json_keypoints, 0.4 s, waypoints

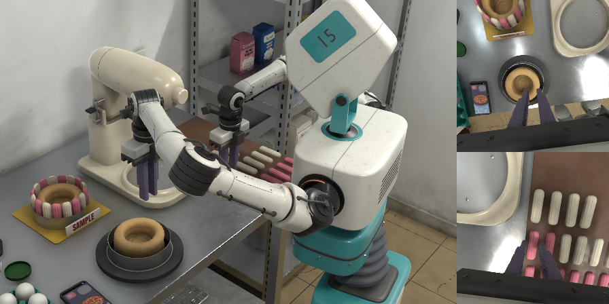R 439 -119 34, 0 0 -100, -22 -97 0, 31. L 473 253 180, 0 0 -100, -19 -98 0, 20. Camera -344 1414 1204, 38 -75 -54, -88 -47 3
{"right": {"points": [439.0, -119.1, 154.2, 444.5, -94.1, 34.3, 433.1, -143.9, 34.2]}, "left": {"points": [473.3, 253.1, 299.6, 469.7, 233.6, 179.6, 477.3, 272.6, 179.6]}}

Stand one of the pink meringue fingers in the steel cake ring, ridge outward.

{"right": {"points": [438.3, -119.3, 142.2, 444.5, -94.3, 22.3, 433.0, -144.0, 22.2]}, "left": {"points": [472.8, 252.2, 300.3, 469.2, 232.7, 180.3, 476.8, 271.7, 180.3]}}
